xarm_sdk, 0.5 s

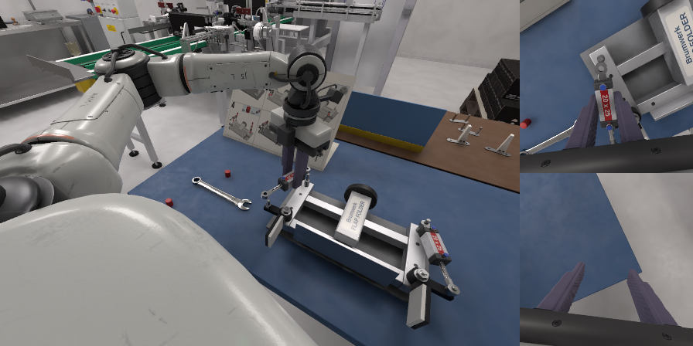R 436 -349 143, 38 -3 -92, -28 -96 -8, 70. L 450 290 110, 2 0 -100, -9 -100 0, 25. Base. Camera 127 61 481, 50 54 -67, 73 -68 0
right.set_servo_cartesian([436.4, -349.0, 143.2, -174.9, -21.9, -18.1])
right.set_gripper_position(467)
left.set_servo_cartesian([449.9, 290.2, 109.8, 180.0, -0.9, -5.1])
left.set_gripper_position(168)
base.move(0.0, 0.0, 0.0)

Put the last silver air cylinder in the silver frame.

right.set_servo_cartesian([436.2, -349.0, 143.3, -174.9, -21.9, -18.1])
left.set_servo_cartesian([458.8, 289.5, 103.4, 180.1, -5.0, -4.6])
left.set_gripper_position(0)
